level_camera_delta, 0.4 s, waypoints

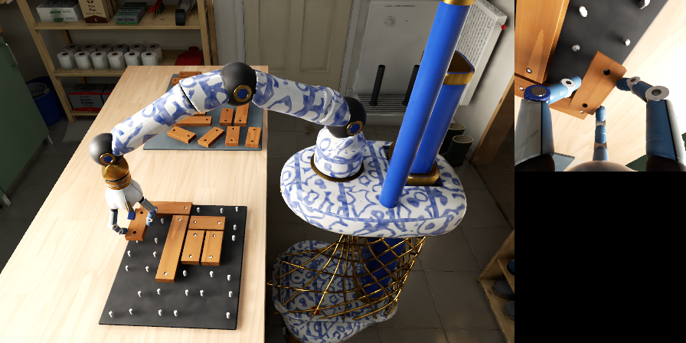R -344 769 636, 0 100 1, -100 0 5, 57, tips 0 -40 147, 30 18 146, -30 18 146. Base. Camera 822, -1 68 73, 100 1 0

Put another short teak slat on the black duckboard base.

R500506500499500500485t500508498i500496499m500496499 B500500500
